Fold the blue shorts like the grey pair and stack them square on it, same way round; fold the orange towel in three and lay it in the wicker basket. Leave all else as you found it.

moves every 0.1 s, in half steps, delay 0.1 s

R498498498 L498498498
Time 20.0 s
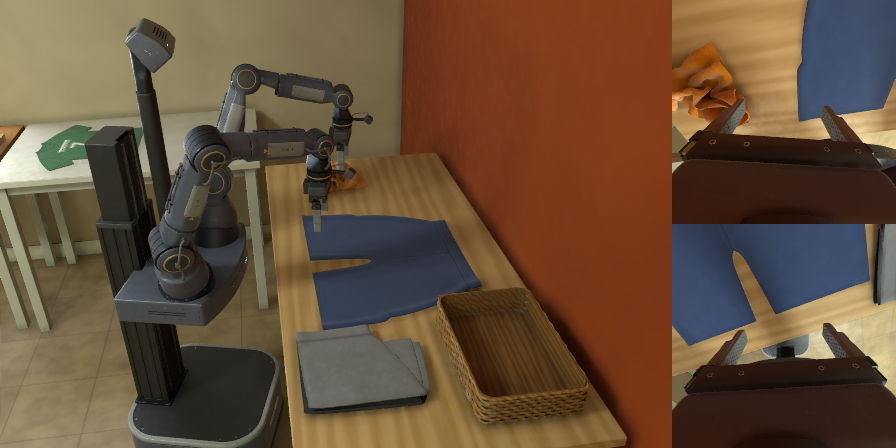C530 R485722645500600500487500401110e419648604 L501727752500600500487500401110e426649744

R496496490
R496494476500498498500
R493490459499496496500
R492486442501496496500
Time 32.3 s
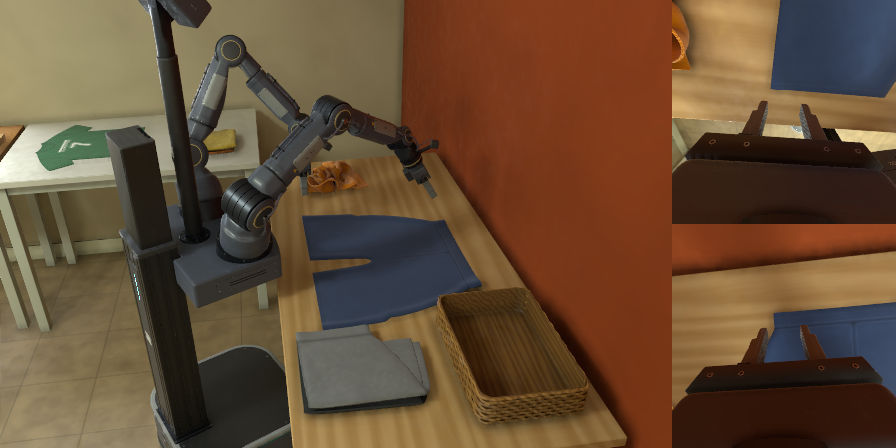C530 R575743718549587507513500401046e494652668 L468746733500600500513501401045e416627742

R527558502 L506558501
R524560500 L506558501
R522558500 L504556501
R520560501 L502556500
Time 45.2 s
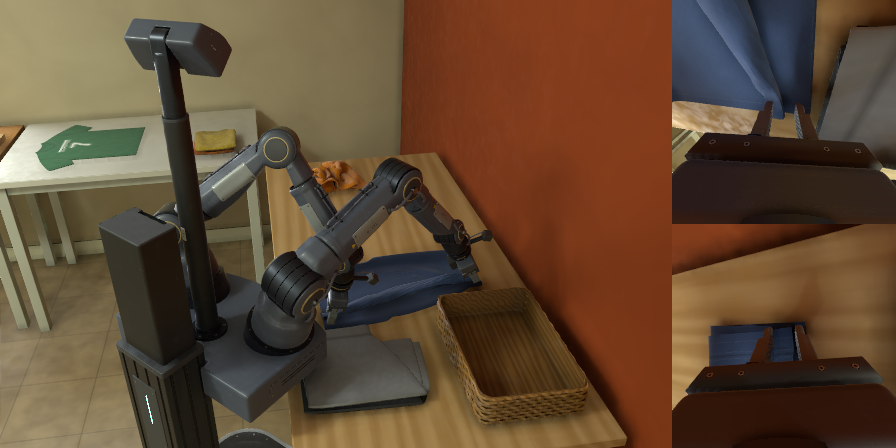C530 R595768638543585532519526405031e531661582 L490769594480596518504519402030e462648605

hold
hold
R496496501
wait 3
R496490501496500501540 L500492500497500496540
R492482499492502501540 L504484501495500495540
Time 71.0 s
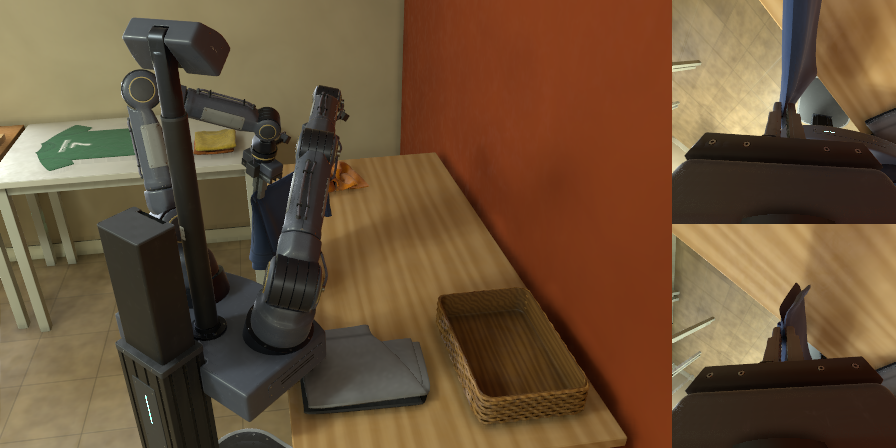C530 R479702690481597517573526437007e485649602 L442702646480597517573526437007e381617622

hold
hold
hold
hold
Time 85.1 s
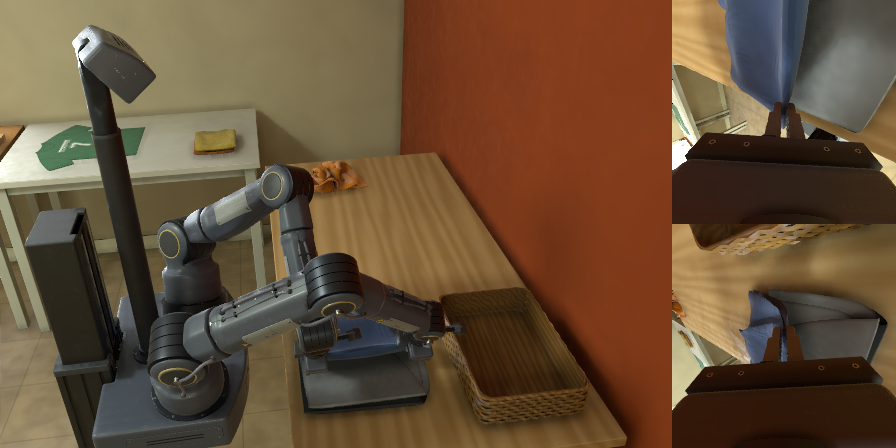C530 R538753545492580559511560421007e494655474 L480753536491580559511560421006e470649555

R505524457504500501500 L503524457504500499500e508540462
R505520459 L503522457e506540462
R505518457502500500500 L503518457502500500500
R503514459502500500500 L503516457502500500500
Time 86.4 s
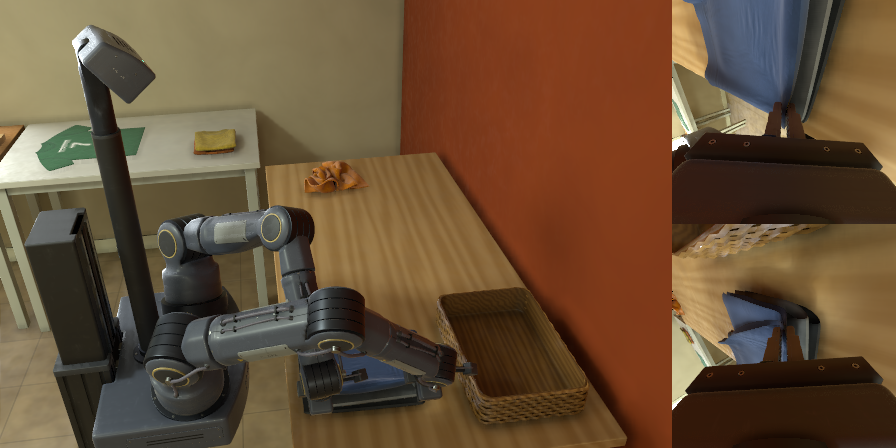C530 R540762526491577563511563423007e495663461 L482762518491578562511563423006e470665538

R501502492504500499500 L499502492
R500502488504500501500 L500502488504500499500
R500502488504500501500 L498502488504500499500
L499502492
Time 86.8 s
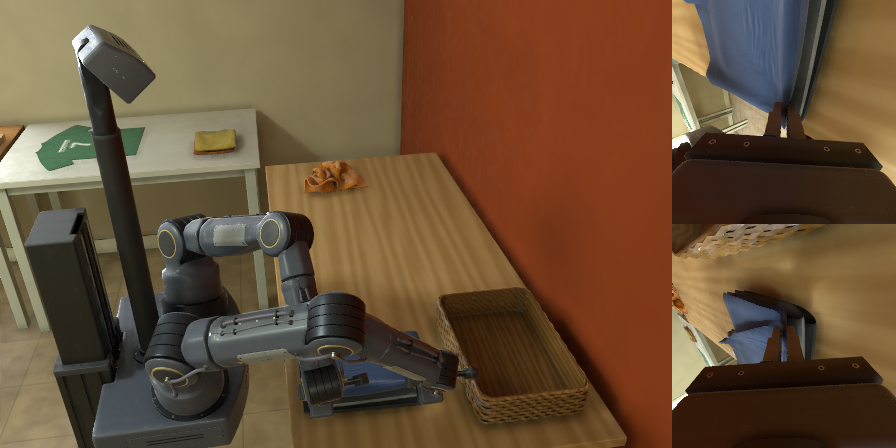C530 R540762524491576565511565425007e495664459 L483762516491576565511565425007e469667536

hold
hold
hold
R498498502500500500510 L496498503500500500510
R499494504500500500519 L497496507500500500519
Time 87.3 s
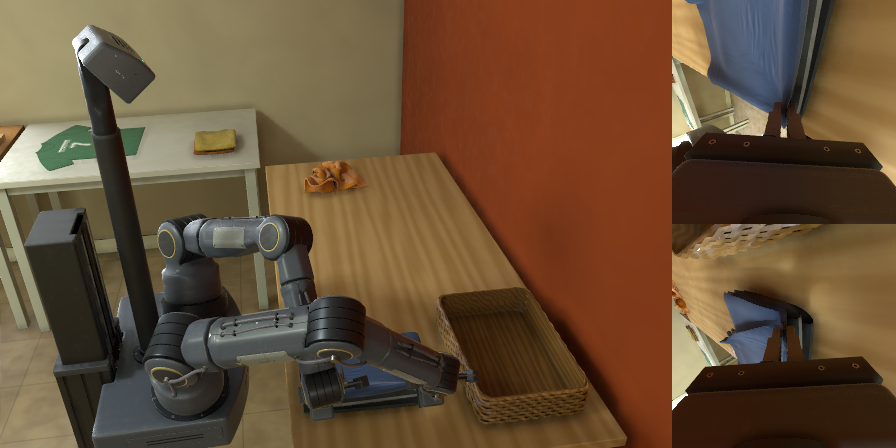C530 R540762524491575565511566426007e495665458 L483762515491575565511566426007e469668534

R497492509 L497494509
R497492509 L497494509
R497494509 L497494507
R497494507 L497494507
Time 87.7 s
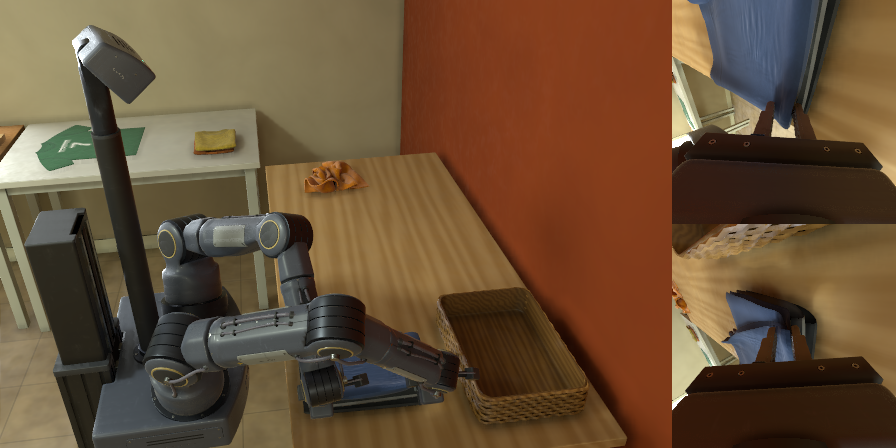C530 R540761525491575565511566426026e495664458 L483762516491575565510566426026e469667535

hold
L498498500
R499496492 L499498492
R499494484 L499496484
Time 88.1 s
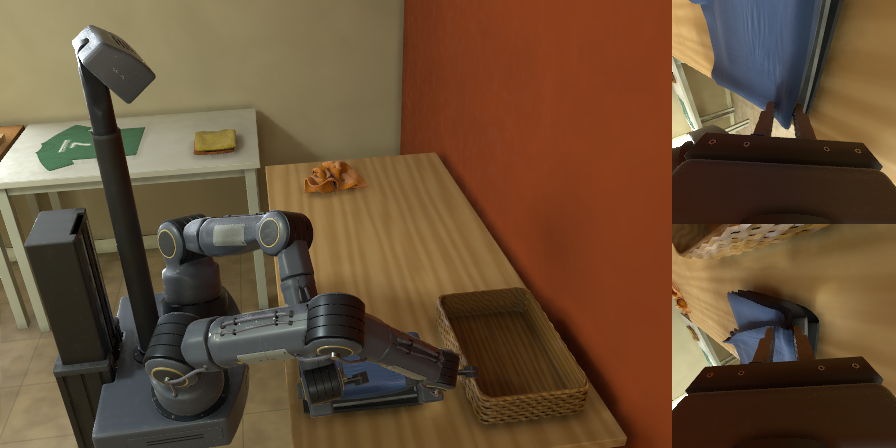C530 R540761525490575565511566426026e495664459 L483761517491575565511566426026e469666536

R500490476 L500490478
R502486475 L502484475
R504478473 L502478473
R501468471 L502470473
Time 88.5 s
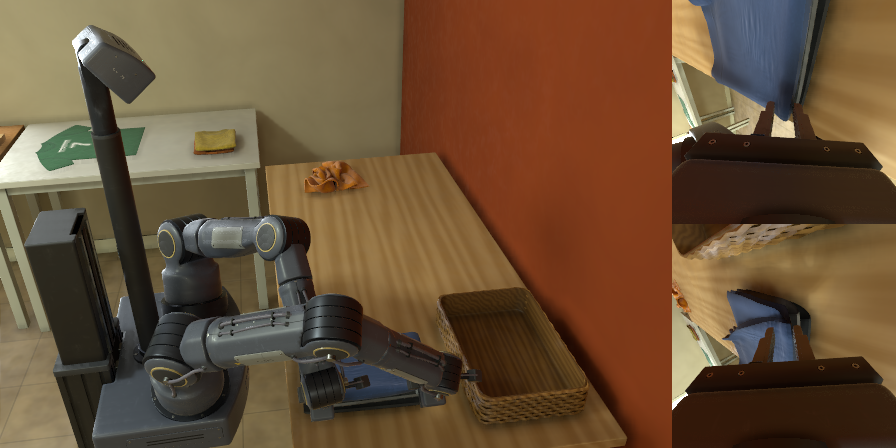C530 R541759520491575565511566426026e494663456 L483759512491575565511566426026e468668533

R500456476 L502458475
R499450484 L501452484
R501466492 L499466492
L498486498
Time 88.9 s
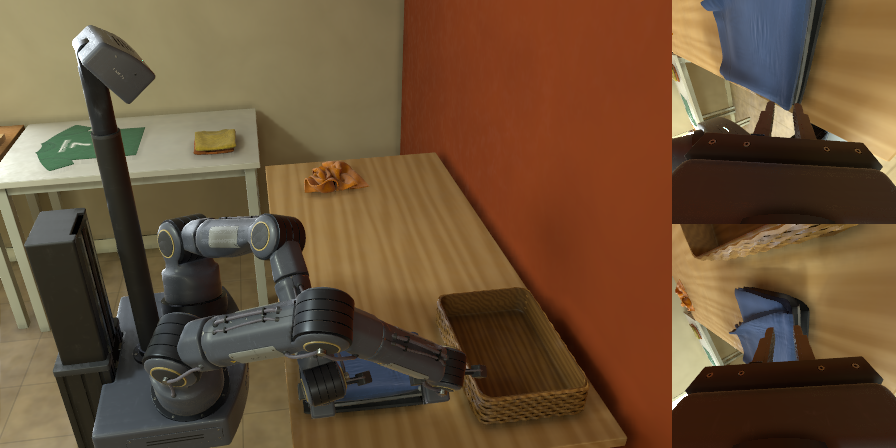C530 R541750515491575565511566426026e490658454 L484751507491575565511566425026e465666531

R498498500
hold
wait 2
R497498505 L499500504
R497498507 L499500506
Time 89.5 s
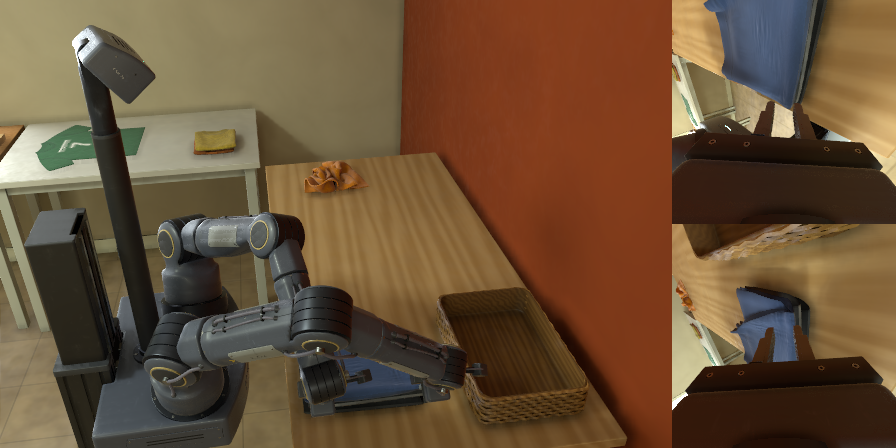C530 R542750515491575565511566426026e490657454 L484750507491575565511566426026e465665531

hold
hold
hold
R497492496498500498529 L500494510496500499487e509492517
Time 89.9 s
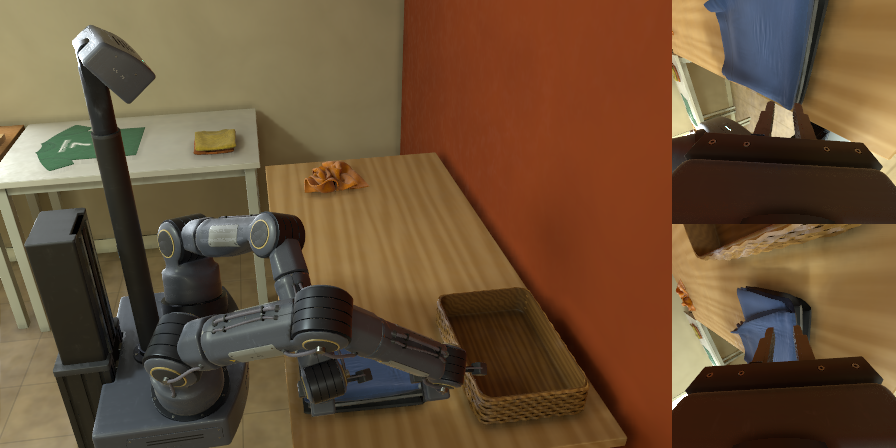C530 R541750516490575565511566426026e490657454 L484750507491575565511566426026e465665532

R494484491496500499500 L504488522492500499500
R492472487494500499500 L508482537487500498500
R489466482494500499500 L512478547486502498500
R484462478492502499500 L515476554481502497500
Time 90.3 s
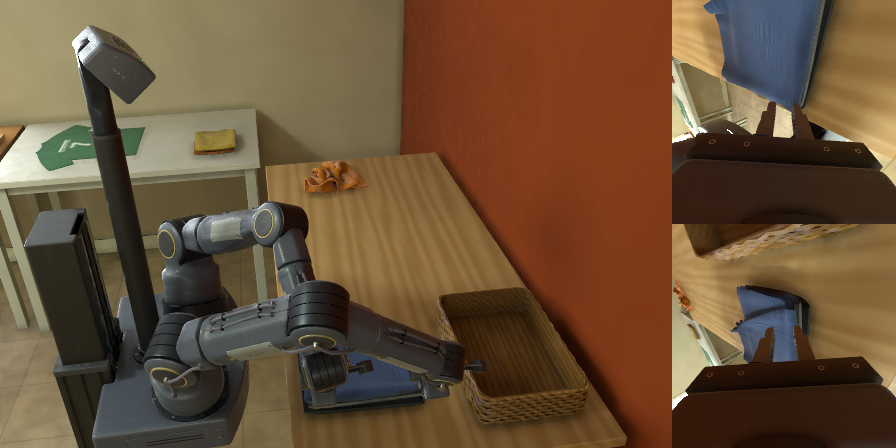C530 R541747514491577563511564424026e488654454 L485748511491578561511562422015e467660538

R482460479492502499500 L516478558479500497500
R481460481492500499500 L517484562479500497500
R479460483491500497500 L515490566479500497500
R478464488491500497500 L515496566481500497500
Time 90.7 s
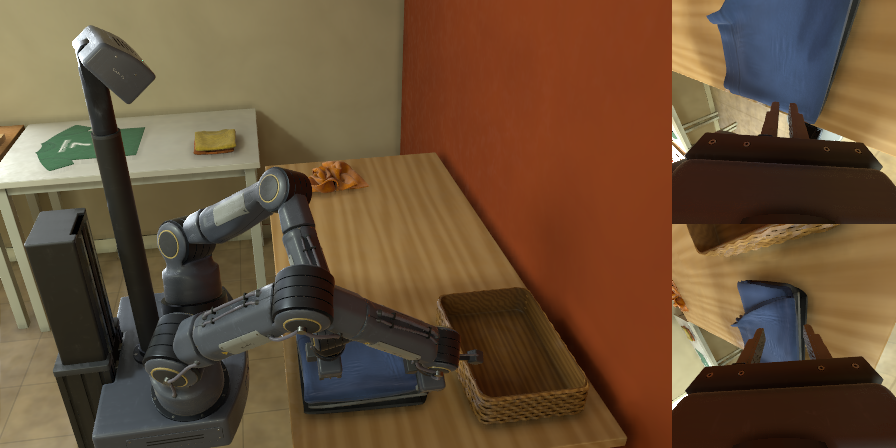C530 R538739509492580559511560420055e482646454 L489744523493586550511550414013e469649554

R476464490490500500500 L514498569481500497500e502472585
R477468494490500500500 L514502571483500497500e500476585
R476470500492500499500 L514502573481500497500
R474472502492500499500 L515504575481500497500
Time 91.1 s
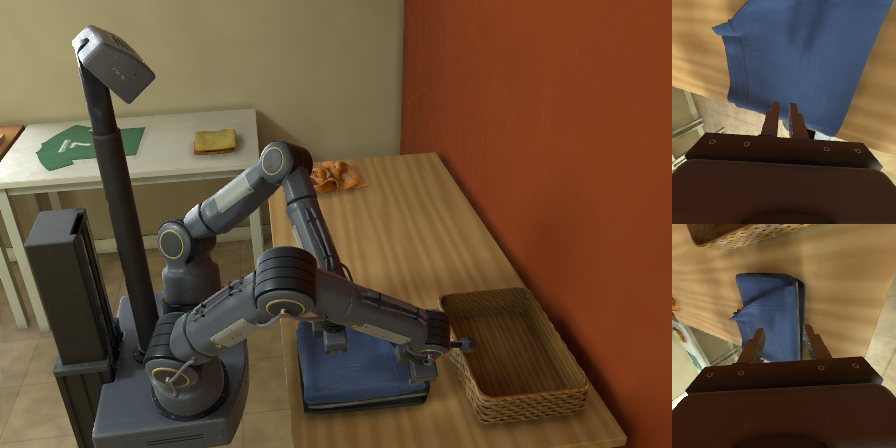C530 R533732507493584554511554417055e476638455 L492744537495592538512538408013e469642572

R470476503492500499500 L512504573483500497500
R468476505494500499500 L512504569484500499500
R466476506494500499500 L514504569482500499500
R463476506492500499500 L513506567481500497500
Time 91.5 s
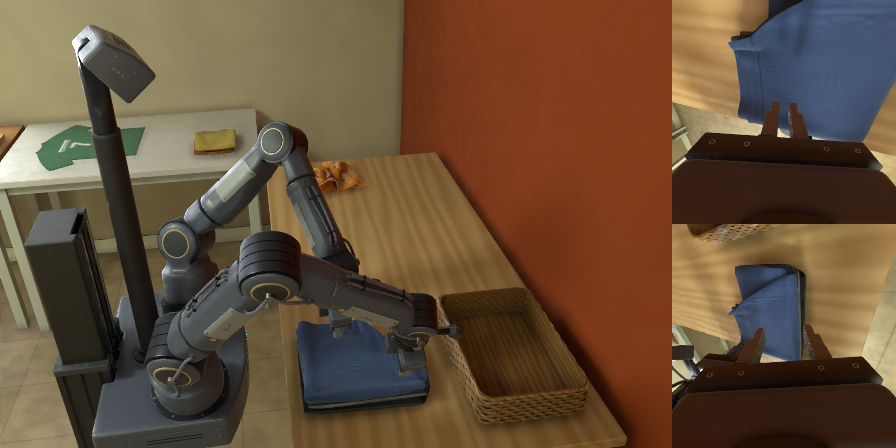C530 R528727507494587549511550414055e470632456 L495745552497597525512526404013e466638588

R459478509492500499500 L513506565481500497500
R457478509494500499500 L512508559483500497500
R457480509494500499500 L513512553483500497500e486510561
R453482512492500499500 L514530548486500498500
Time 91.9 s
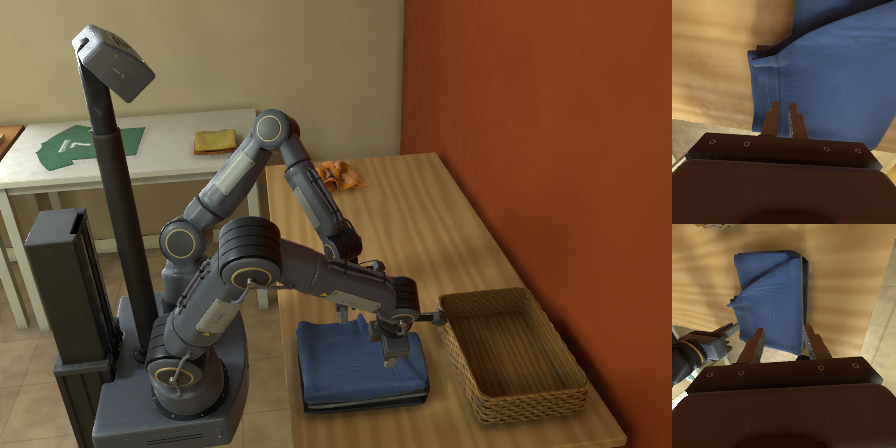C530 R520723509494589544511545411055e463627457 L499747565498599512513512402013e461637603

R454484516492500499500 L514546544486500498500
R456488516494500499500 L514552534489500498500
R462490515494500499500 L514544522491500497500
R469492511 L516534509
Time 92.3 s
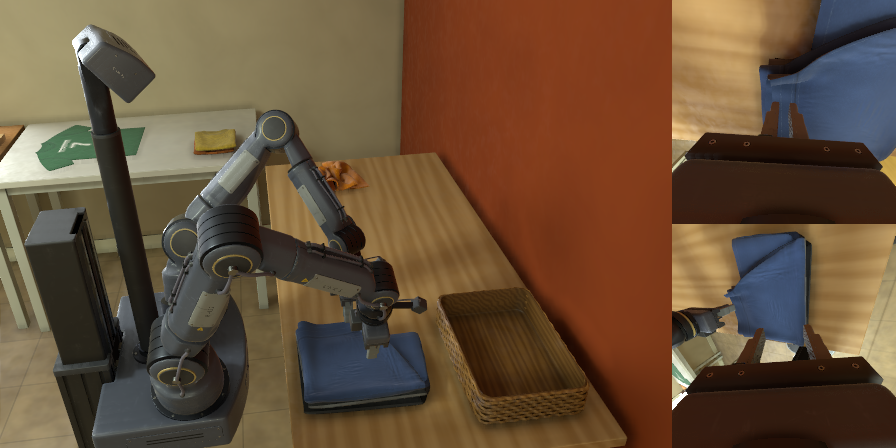C530 R511720512495592540512540409055e455623458 L502755575500600502513502401013e462642612

R479496510 L517522505
R487498504 L521512503
L523508504
R498498500498500500500 L523508504
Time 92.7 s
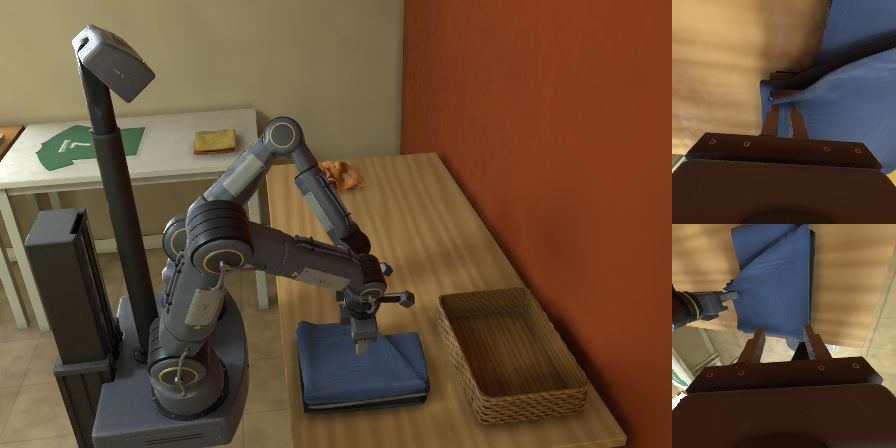C530 R506719514496592538512538408055e452621459 L506761576500600500513500401013e465646613

L521510503
L514512502
L510514500
L506512501
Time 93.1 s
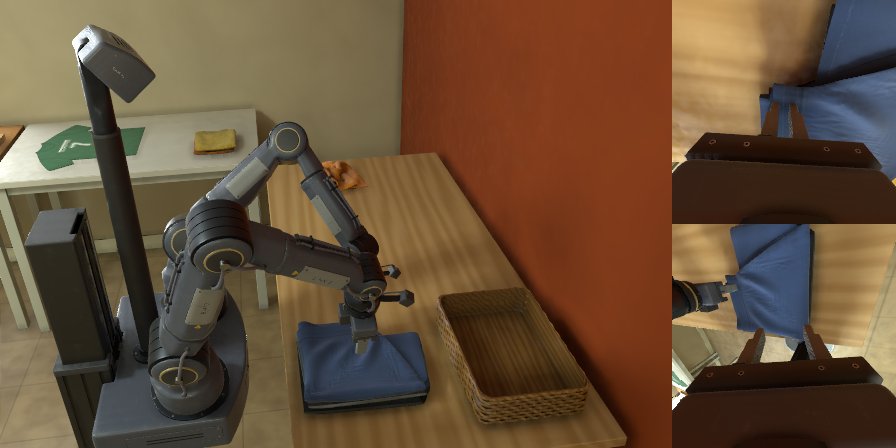C530 R506719514495593537512537408055e452621459 L510763577500600500513500401013e468649613

L504512501
L502514502
hold
hold
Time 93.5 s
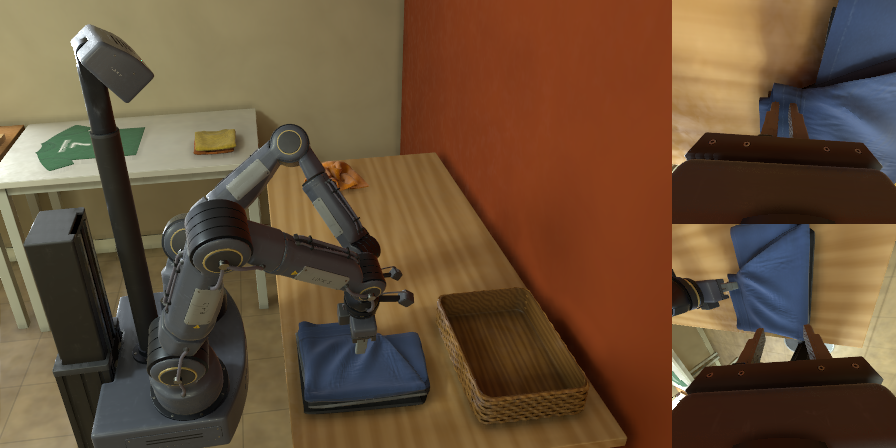C530 R506719514495593537512537408055e452621459 L511764577500600500513500401013e469651613

hold
hold
hold
R500498500
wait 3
R509500503500498498484 L500498500
R519504505497498496500 L500482500
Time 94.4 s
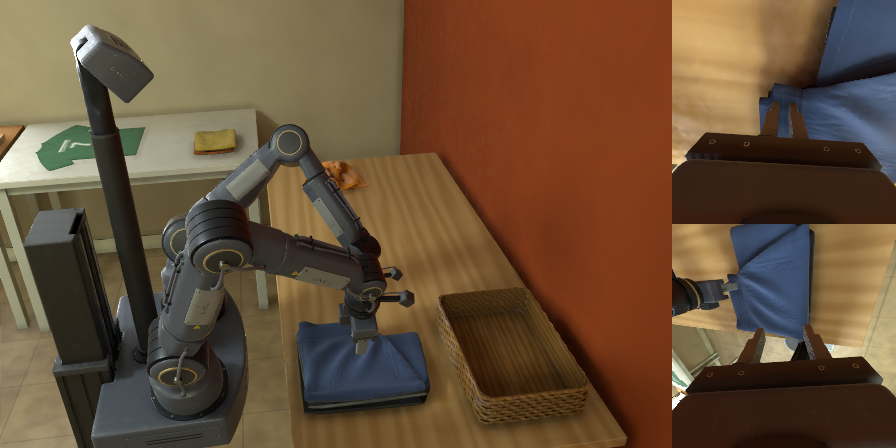C530 R507719513495593537512537408055e453621459 L511764577499600500513500401013e469651613

R532506509495496493500 L500460500e481482509
R539506512492494491500 L496440499500502498526
R547506514490494490500 L493438497499506496500
R555510515490494488500 L495444493498514490500
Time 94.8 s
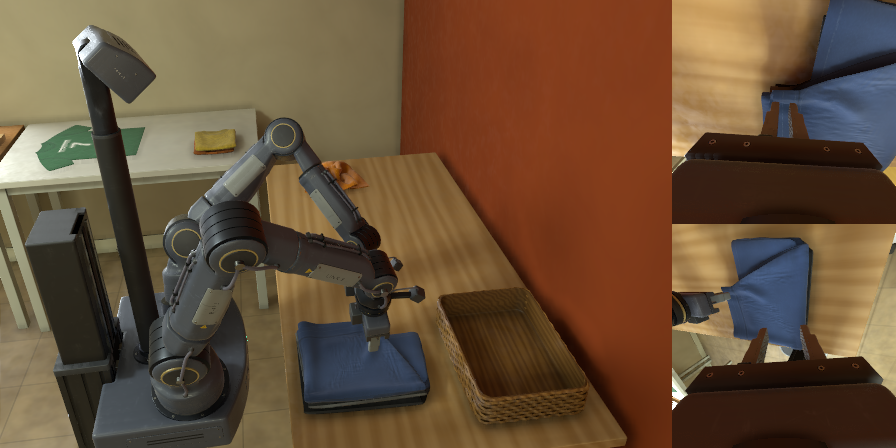C530 R514720515499594533517533407040e457623461 L511755577501600500512500401013e465647614

R557510515490494488500 L496454489498520486500
R557510515490494488500 L496456487498522486500
R558510517490494488500 L495458483498522486500
R558512517490494488500 L494460479497522484500
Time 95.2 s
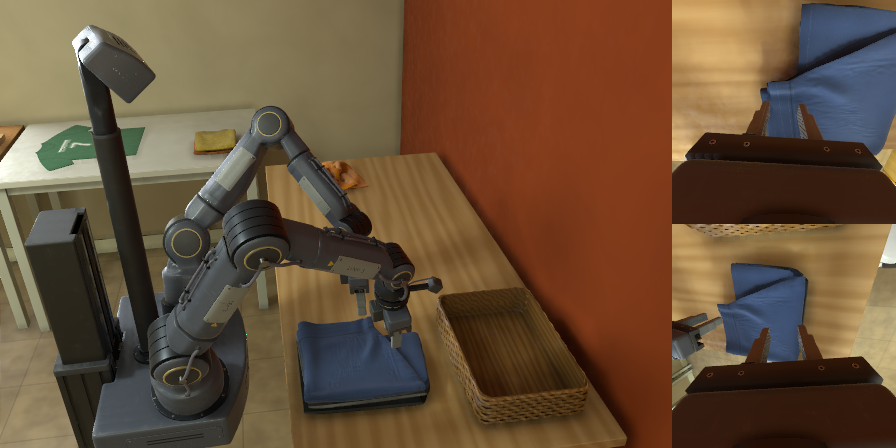C530 R527722519505596526523524406039e465626467 L511746574509600498498498400039e458640615

R557510515490492488500 L493464473497524484500
R557510513492492487500 L493466471497524484500
R557510515492494487500 L490470467497524484500
R555510515490494488500 L488474464497522484500
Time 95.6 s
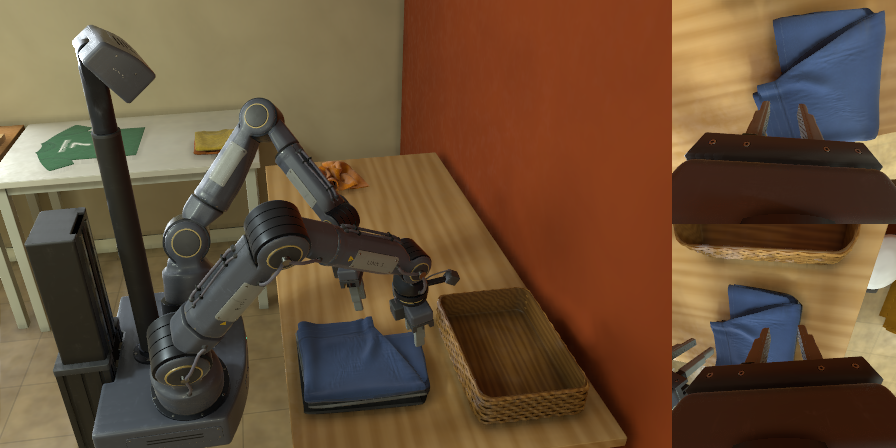C530 R539725522512597520530515406039e472630473 L510738569520598493481497402039e452635615

R558508517490494488500 L489478459497522484500
R555508515490494488500 L489482457497522484500
R549508512492494487500 L489488459498520486500
R540506511492494489500 L488492464498516488500e499498496
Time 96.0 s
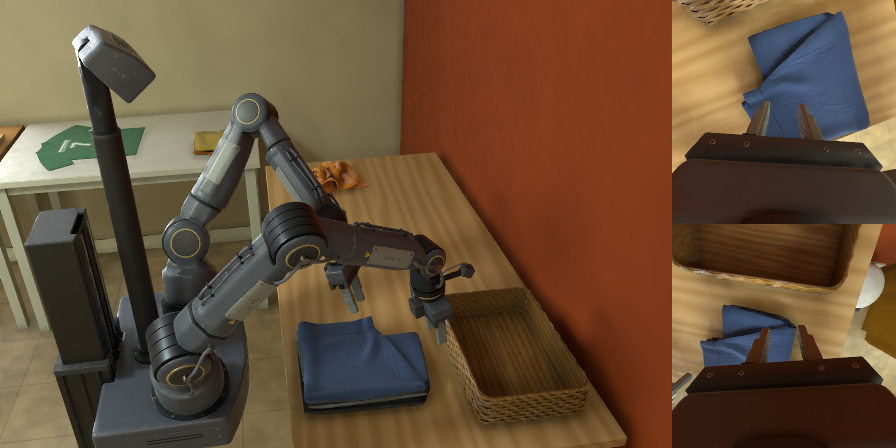C530 R551727525519597513535505407039e479634481 L507734560530595488465499406039e448631614

R532504509495496493500 L491494471499512492500e504500497
R523502506497498494500 L492498479499510494500
R511500502 L496498489
hold
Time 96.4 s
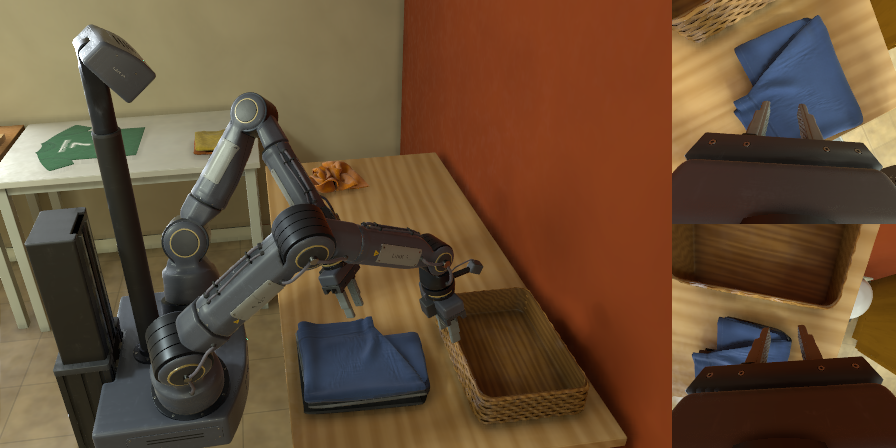C530 R558728527524597510538501407039e482638485 L506733555534593484457500410039e448630612

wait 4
L498500498
hold
hold
hold
B501501500
B502505502
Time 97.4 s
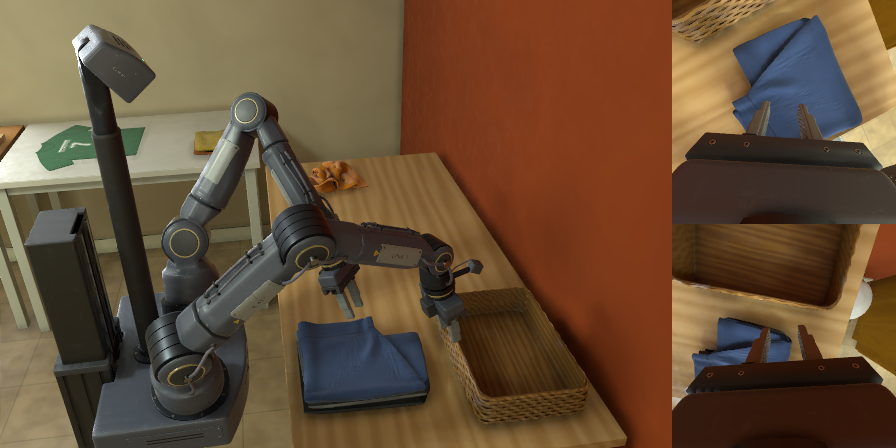C530 R558728527524596510538501407039e482638485 L506733554534593484457500410039e448630612

L500498500 B504512506
R498500502498500500500 B506518509
B509525512
B511530514
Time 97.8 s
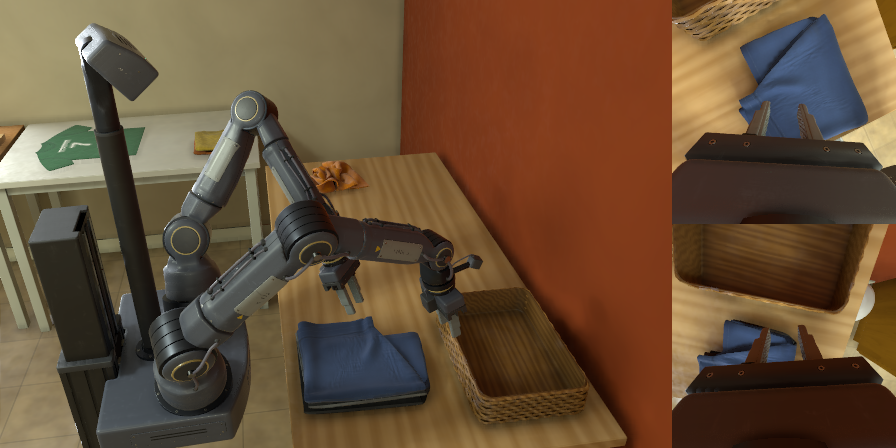C530 R559728533524597511539501408039e484638491 L507733560534593485458500409039e448630617

B513536517
B514541520
B516546522
B517551525
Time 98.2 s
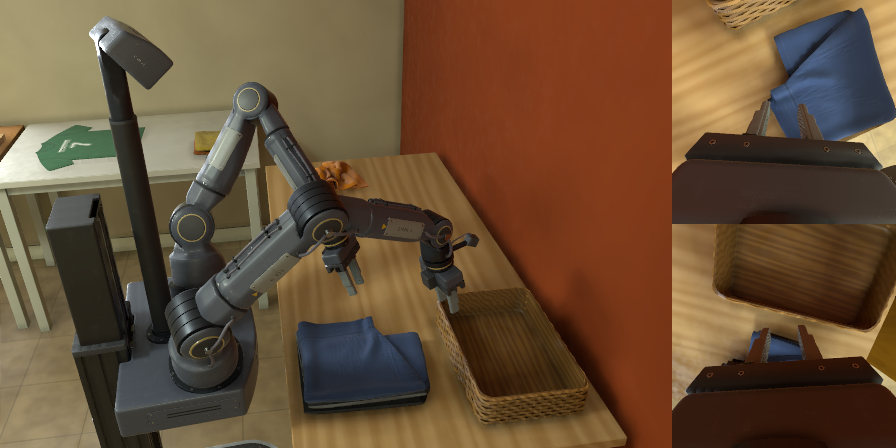C530 R561728556523597511544500410039e488638510 L508733581535593486463500407039e446630635

B519555527
B520559529
B521562530
B522566532
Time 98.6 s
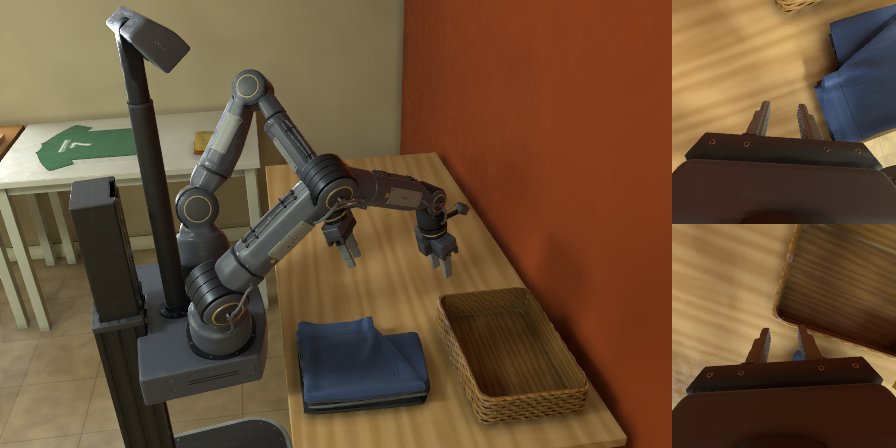C530 R562728592522597513550500414039e493638541 L507733613536593489470500405039e442630662

B523568533
B524569533
R498498498 B524572534
B524572535
